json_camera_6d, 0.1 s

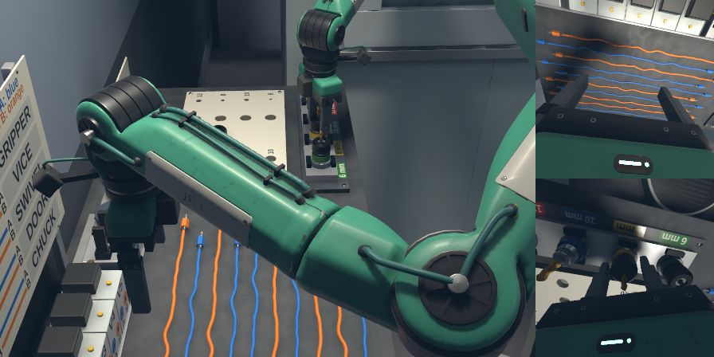R 108 -117 1421, 2 81 59, 38 54 -76, 47. L -144 107 812, 3 81 59, 1 -59 81, 110. Base. Camera 1676, -2 -81 -59
{"right": {"position": [0.108, -0.117, 1.421], "rotation": [0.926, -0.239, 0.294, 0.378, 0.535, -0.755], "gripper": 0.047}, "left": {"position": [-0.144, 0.107, 0.812], "rotation": [-1.000, 0.015, 0.024, 0.010, -0.586, 0.810], "gripper": 0.110}, "base": [0.000, 0.000, 0.000]}

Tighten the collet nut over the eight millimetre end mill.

{"right": {"position": [0.108, -0.118, 1.420], "rotation": [0.905, -0.266, 0.331, 0.424, 0.522, -0.740], "gripper": 0.047}, "left": {"position": [-0.144, 0.107, 0.812], "rotation": [-1.000, 0.015, 0.024, 0.010, -0.586, 0.810], "gripper": 0.110}, "base": [0.000, 0.000, 0.000]}
